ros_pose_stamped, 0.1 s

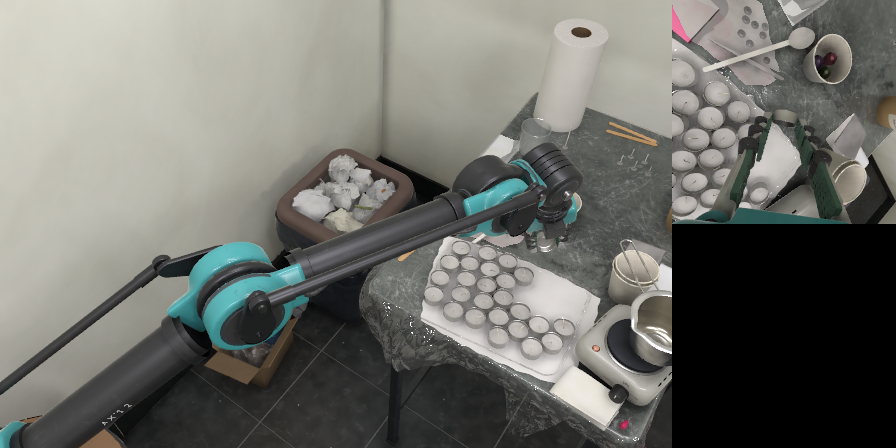R 1105 -448 75, 35 -3 -93, 63 -73 26, 35. Camera 292 -620 993, 51 42 -75, 60 -80 -4
pose: {position: {x: 1.1047, y: -0.4482, z: 0.0753}, orientation: {x: 0.917, y: 0.357, z: 0.163, w: 0.078}}
gripper: {position: 0.0350}

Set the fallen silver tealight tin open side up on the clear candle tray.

pose: {position: {x: 1.0979, y: -0.4549, z: 0.0803}, orientation: {x: 0.896, y: 0.413, z: 0.116, w: 0.118}}
gripper: {position: 0.0314}
